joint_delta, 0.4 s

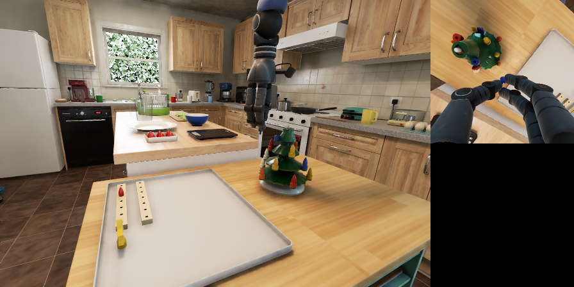R joints 123 41 -120 113 -76 19 56, 711 -251 226, 0 -2 -100, -21 98 -2, 0, tips 0 -11 176, 15 13 179, -15 3 176. Torso joints 663. Base. Camera 370 261 318, 69 -67 -26, -69 -72 3

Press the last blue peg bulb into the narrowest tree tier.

R563539435513501514404500t500508497i500488495m500499500
